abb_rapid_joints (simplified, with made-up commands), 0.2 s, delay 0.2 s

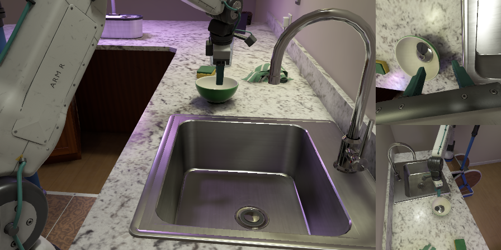R joints -60 32 79 12 55 51, 567 627 293, -2 30 -95, 6 -95 -30, 56. Camera 570 -387 610, -9 89 -44, 99 10 0
MoveAbsJ [-60.3,32.0,79.2,11.7,54.6,51.3], v10, fine, tool0;
g_MoveTo 55.7;

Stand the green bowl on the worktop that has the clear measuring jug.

MoveAbsJ [-60.2,31.1,78.7,11.4,56.0,51.6], v20, fine, tool0;
